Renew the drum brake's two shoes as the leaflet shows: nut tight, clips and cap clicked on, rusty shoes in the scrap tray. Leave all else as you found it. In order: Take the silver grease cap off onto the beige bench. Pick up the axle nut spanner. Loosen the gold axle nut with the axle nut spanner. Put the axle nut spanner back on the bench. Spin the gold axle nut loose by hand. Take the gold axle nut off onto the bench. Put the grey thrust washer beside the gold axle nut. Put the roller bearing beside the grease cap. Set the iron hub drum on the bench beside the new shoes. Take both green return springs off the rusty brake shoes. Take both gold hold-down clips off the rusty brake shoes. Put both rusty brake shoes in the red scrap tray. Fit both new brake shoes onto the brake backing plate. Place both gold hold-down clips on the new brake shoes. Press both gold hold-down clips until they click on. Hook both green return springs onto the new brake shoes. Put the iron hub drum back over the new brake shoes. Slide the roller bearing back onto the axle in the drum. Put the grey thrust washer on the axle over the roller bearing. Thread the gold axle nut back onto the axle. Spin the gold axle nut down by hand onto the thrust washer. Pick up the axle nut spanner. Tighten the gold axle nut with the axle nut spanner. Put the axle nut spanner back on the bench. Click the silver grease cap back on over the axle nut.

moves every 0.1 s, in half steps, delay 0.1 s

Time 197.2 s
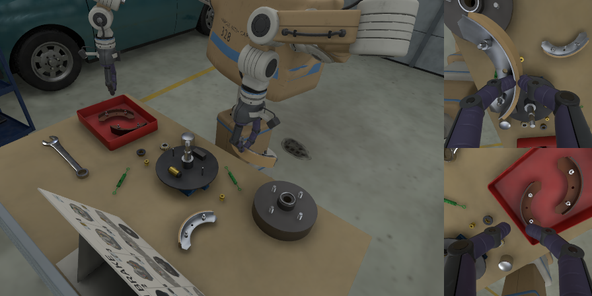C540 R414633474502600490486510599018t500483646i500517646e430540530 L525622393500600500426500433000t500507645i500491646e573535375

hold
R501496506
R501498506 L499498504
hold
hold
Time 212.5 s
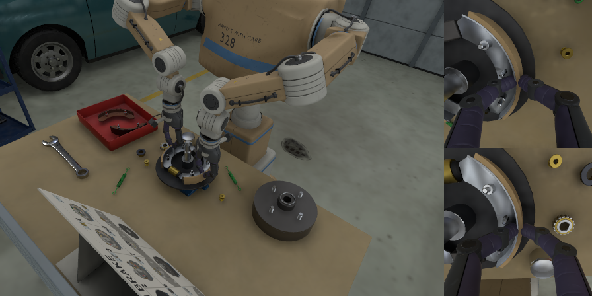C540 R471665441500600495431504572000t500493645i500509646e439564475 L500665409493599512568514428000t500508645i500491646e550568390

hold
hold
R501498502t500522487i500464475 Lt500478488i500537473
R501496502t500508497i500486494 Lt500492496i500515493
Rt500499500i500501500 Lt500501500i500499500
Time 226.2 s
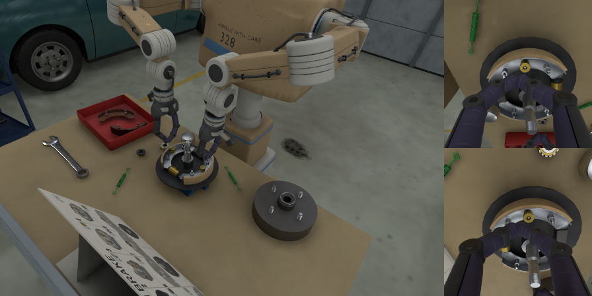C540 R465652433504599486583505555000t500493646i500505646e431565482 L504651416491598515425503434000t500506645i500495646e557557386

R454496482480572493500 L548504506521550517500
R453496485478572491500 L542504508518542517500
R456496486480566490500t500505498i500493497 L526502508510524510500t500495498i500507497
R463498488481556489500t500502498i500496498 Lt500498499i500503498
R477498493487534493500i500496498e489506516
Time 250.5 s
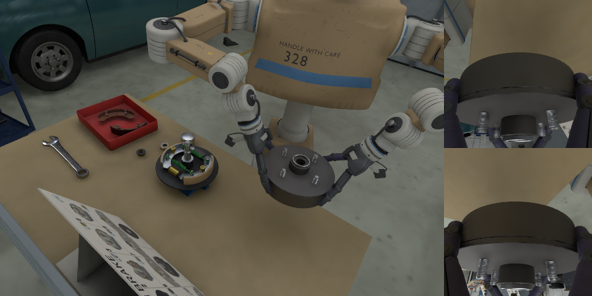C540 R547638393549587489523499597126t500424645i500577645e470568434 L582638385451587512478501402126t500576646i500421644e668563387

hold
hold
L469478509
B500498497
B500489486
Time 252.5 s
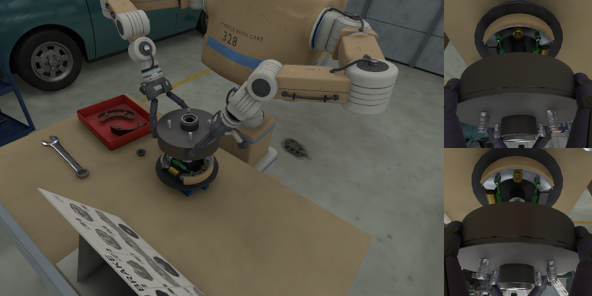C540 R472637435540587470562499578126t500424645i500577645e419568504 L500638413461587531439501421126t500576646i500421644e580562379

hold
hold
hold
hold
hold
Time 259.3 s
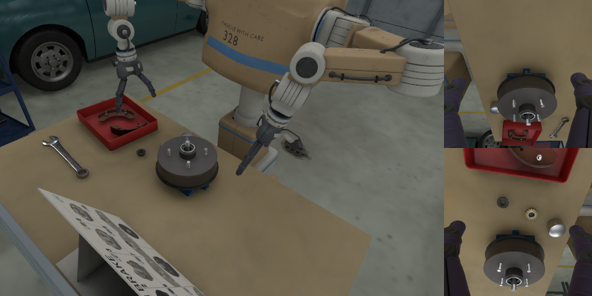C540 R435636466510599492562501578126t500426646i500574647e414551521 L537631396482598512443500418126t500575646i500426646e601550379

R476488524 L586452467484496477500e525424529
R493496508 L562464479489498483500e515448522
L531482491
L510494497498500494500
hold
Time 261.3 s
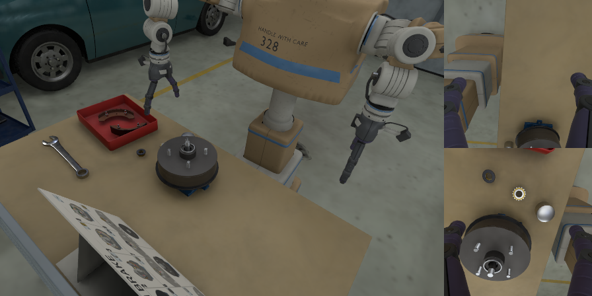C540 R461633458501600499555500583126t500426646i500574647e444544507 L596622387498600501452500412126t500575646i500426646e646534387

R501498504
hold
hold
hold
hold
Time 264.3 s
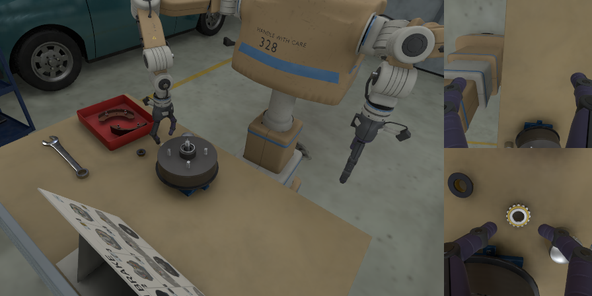C540 R460671459500600500555500584051t500466646i500533646e445566498 L595622387499600501452500412126t500575646i500426646e647535387

R499520503
R498542504
R498548504
R499540503
R501520502
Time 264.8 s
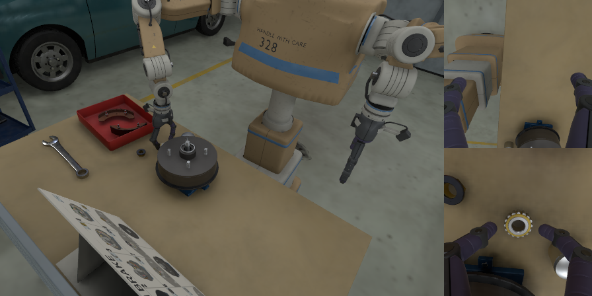C540 R460679460500600500555500584051t500466646i500534646e446571497 L595622387499600501452500412126t500575646i500426646e647535387

R502506503
hold
hold
Rt500505500i500495500
hold
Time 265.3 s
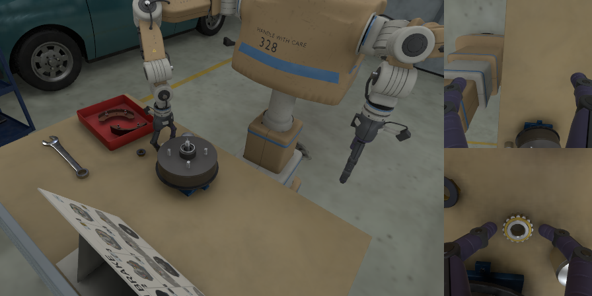C540 R460681460500600500555500584051t500466646i500534646e446573497 L595622387499600501452500412126t500575646i500426646e647535387

Rt500505500
Rt500505500i500495500
Rt500505500i500495500
Rt500505500i500495500
Rt500505499i500492498
Rt500518494i500473490
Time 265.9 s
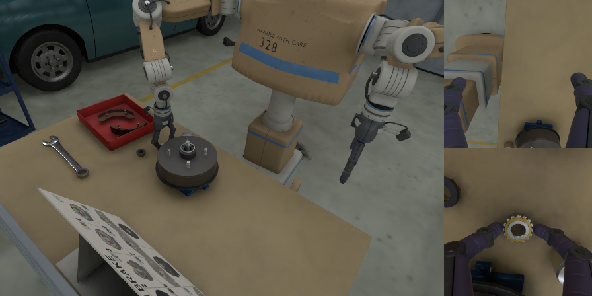C540 R460681460500600500555500584037t500474646i500527647e446573497 L595622387499600501452500412126t500575646i500426646e647535387

Rt500530486i500457477
Rt500534483i500453473
Rt500534483i500453473
hold
hold
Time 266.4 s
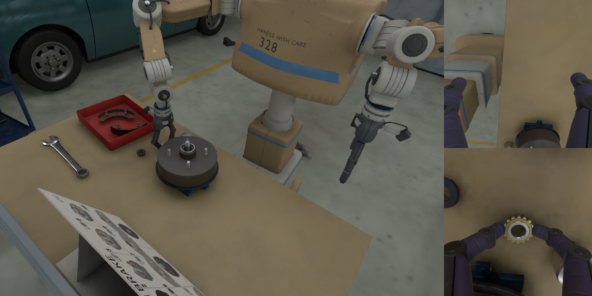C540 R460681460500600500555500584032t500476645i500525646e446573497 L595622387499600501452500412126t500575646i500426646e647535387

R501454502
R501408502
R501376502
R501366502
R505360497
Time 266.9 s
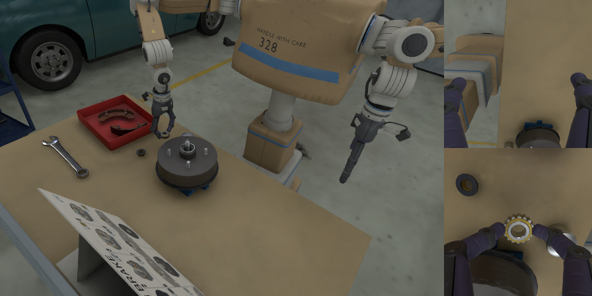C540 R460663460500600499555501584032t500476645i500525646e444564501 L595622387499600501452500412126t500575646i500426646e647535387

R513364487
R535390455e526432464
R558418424e549436422
R574442401e567454398
R580456395e576474397
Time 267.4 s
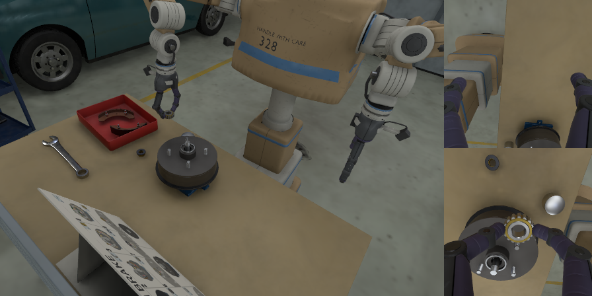C540 R470635445500600500555500584032t500476645i500525646e452543491 L595622387499600501452500412126t500575646i500426646e647534387

R582470396e584488402
R578482401
R553524434
R525556472
R504550495
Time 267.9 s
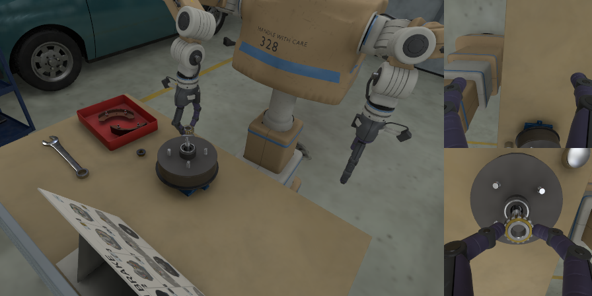C540 R485635425500600501555499584032t500476645i500525646e468543474 L596622387499600501452500412126t500575646i500426646e647534387

hold
hold
hold
R501498504
R496502505
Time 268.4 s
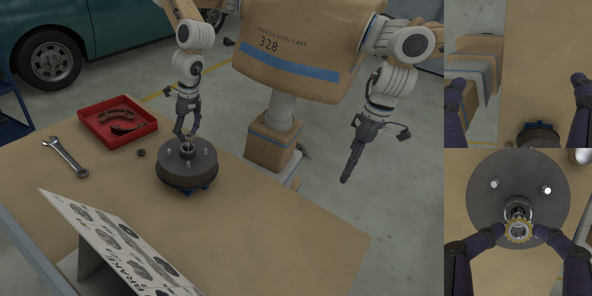C540 R485639425500600500555500584032t500476645i500525646e468548472 L595622387499600501452500412126t500575646i500426646e647535387

R494506506
R497508507
R499510506
R501510504
R499508503
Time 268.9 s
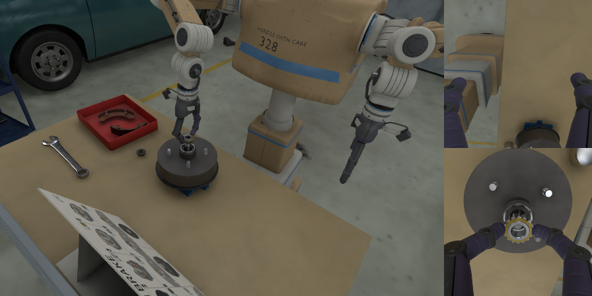C540 R485642425500600500555500584032t500476645i500525646e468550472 L595622387499600501452500412126t500575646i500426646e647535387

R499508503
R501510504
R501510504
R501510504
R499508503
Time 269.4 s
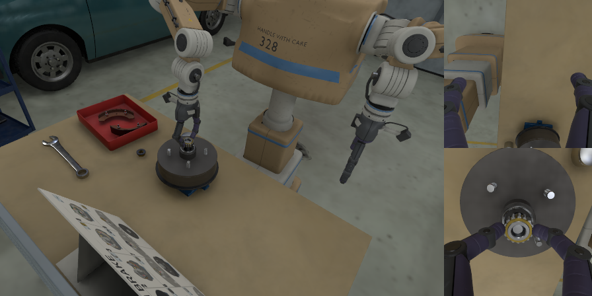C540 R485645425500600500555500584032t500476645i500525646e468551471 L595622387499600501452500412126t500575646i500426646e647535387

R499508503
R501510504
R501510504
R501510504
R501510504
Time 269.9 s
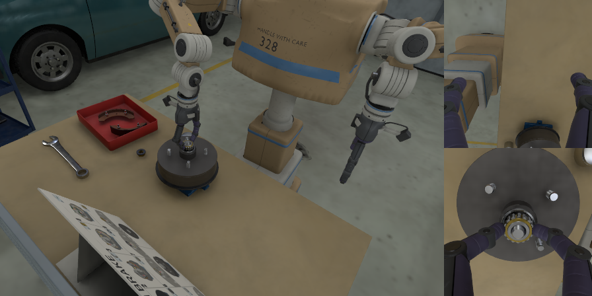C540 R485648425500600500555500584032t500476645i500525646e468554471 L595622387499600501452500412126t500575646i500426646e647535387

R501506504
R501504504
R501496504
R501496504
hold
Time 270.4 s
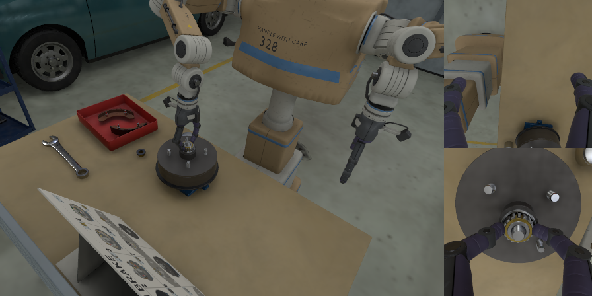C540 R485649425500600500555500584032t500476645i500525646e468554471 L595622387499600501452500412126t500575646i500426646e647535387

hold
hold
hold
Rt500518494i500473490
R501496504t500501500i500499500
Rt500498500i500502500
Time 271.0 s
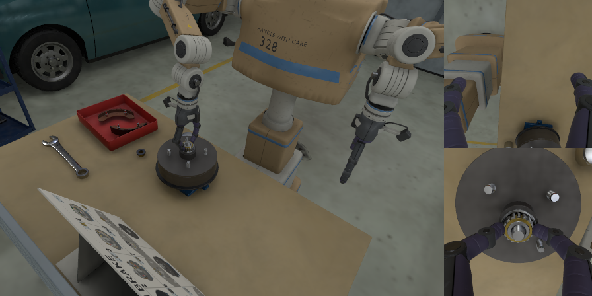C540 R485648425500600500555500584034t500475645i500526646e468554471 L595622387499600501452500412126t500575646i500426646e647535387

Rt500497500i500504500
Rt500493500i500507500
Rt500492500
Rt500494500
Rt500498500
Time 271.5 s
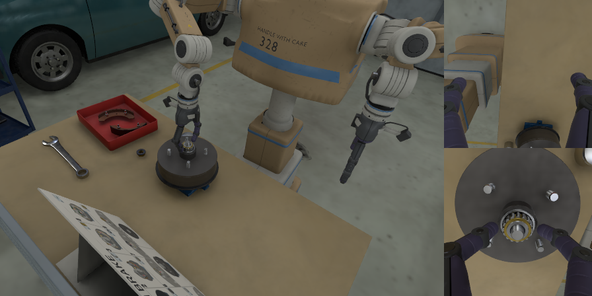C540 R485648425500600500555500584049t500466646i500532646e468554471 L595622387499600501452500412126t500575646i500426646e647535387

R498498504
hold
R498498504
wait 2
R499460503t500503500i500496500
R493432507t500513498i500481496
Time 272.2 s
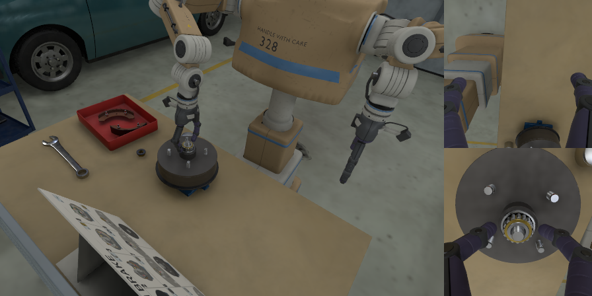C540 R485649425500600500555500584051t500465646i500533646e468554471 L595622387499600501452500412126t500575646i500426646e647535387

R463452524t500504500i500494499
R428498540t500514497i500480495
R409540548t500496501i500508502
R406564550
R409574550t500492502
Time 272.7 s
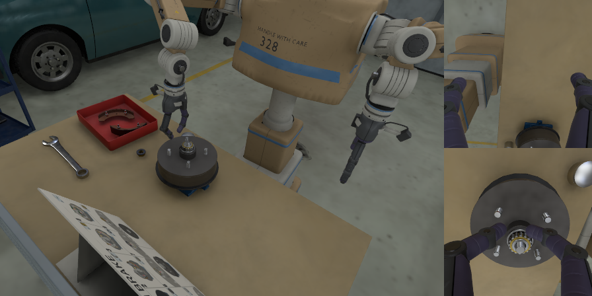C540 R473643431500600500555500584023t500478644i500517644e460550479 L595622387499600501452500412126t500575646i500426646e647534387

R410572549
R410572549
R412572548
R417566545
R430556539
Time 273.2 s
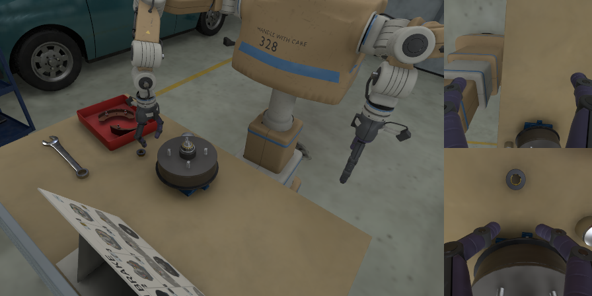C540 R447665445500600501555499584043t500470646i500530646e449564490 L595622387499600501452500412126t500575646i500426646e647535387

R459532525498500501500
hold
hold
R503496501
hold
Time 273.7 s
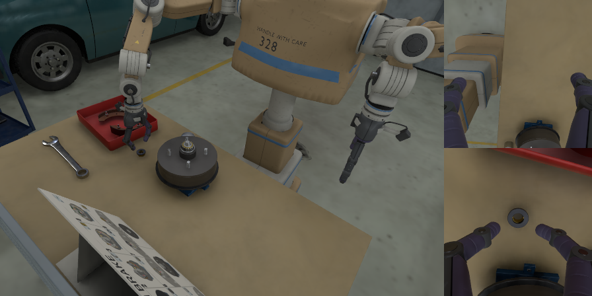C540 R439671448500600500555500584043t500470646i500530646e448567492 L595622387499600501452500412126t500575646i500426646e647535387

R501502502
R504520502
R504540502
R502546503e512548490
R501538502e511546495
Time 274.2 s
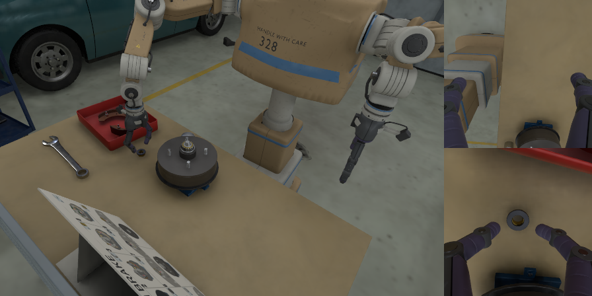C540 R439675448500600500555500584043t500470646i500530646e450570490 L595622387499600501452500412126t500575646i500426646e647535387

R501522502
hold
hold
hold
hold
hold
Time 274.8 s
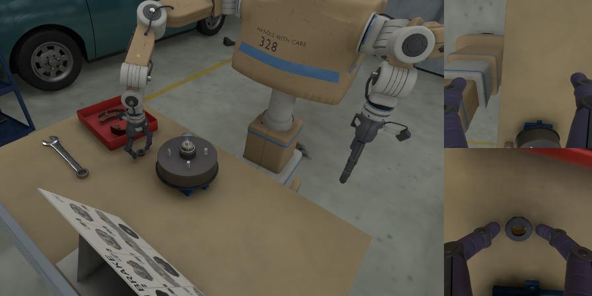C540 R439681448500600500555500584043t500470646i500530646e451576490 L595622387499600501452500412126t500575646i500426646e647535387

hold
R504496502
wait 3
Rt500505500i500496500
hold
Rt500505500i500496500
Rt500505500i500496500
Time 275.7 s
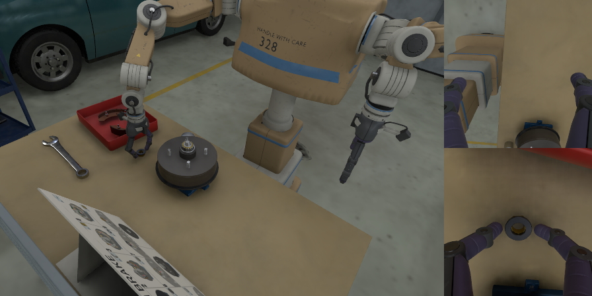C540 R440681448500600500555500584037t500473646i500527646e451576490 L595622387499600501452500412126t500575646i500426646e647535387

Rt500505500i500496500
Rt500502500i500496500
Rt500512496i500482494
Rt500524489i500465483
Rt500534482i500454472
hold
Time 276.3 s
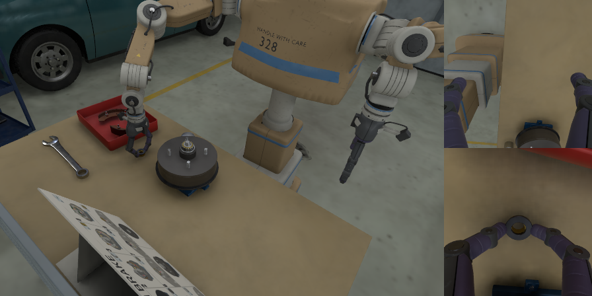C540 R440681448500600500555500584027t500479645i500522646e451576490 L595622387499600501452500412126t500575646i500426646e647535387

Ri500454473
hold
hold
R501462502
R507424500
R528402489
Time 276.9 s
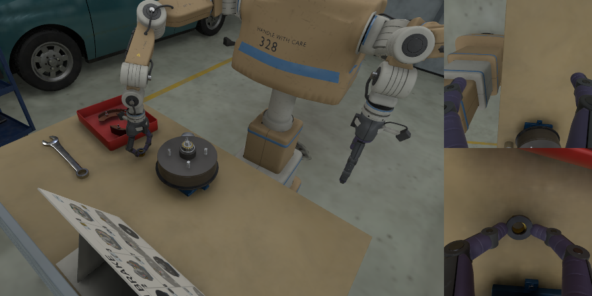C540 R440679448500600500555500584026t500480645i500523645e450575491 L595622387499600501452500412126t500575646i500426646e647535387

R554400477
R575408465
R587416457
R593420456
R593424456e541454449
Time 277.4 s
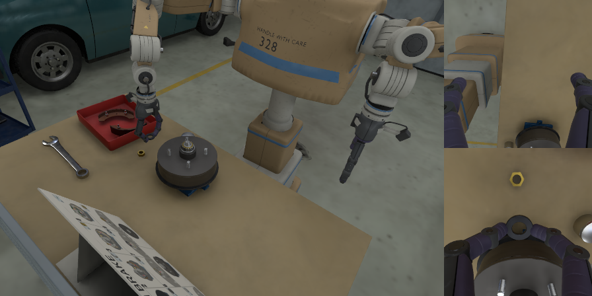C540 R454656441499600499555501584026t500480645i500523645e450561489 L595622387499600501452500412126t500575646i500426646e647535387

R593422456e552444444
R594424457e559444444
R596430456e566446447
R589450461e565460453
R557498474
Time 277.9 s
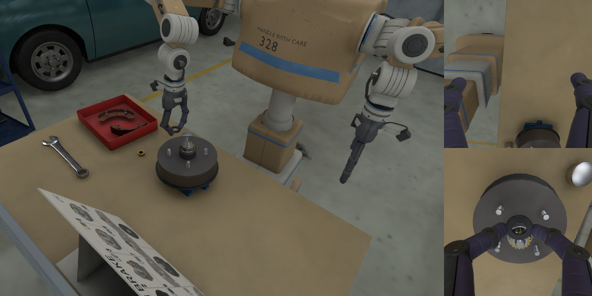C540 R478637429500600500555501584026t500480645i500523645e462547477 L595622387499600501452500412126t500575646i500426646e647534387

R527542490
R504544499
R498518504
hold
hold
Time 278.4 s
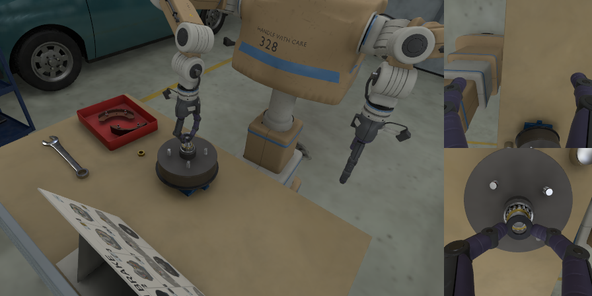C540 R485642425500600500555500584026t500480645i500523645e468549472 L595622387499600501452500412126t500575646i500426646e647535387

R501498502
R500502500
R502506499
R500508500
R501508502
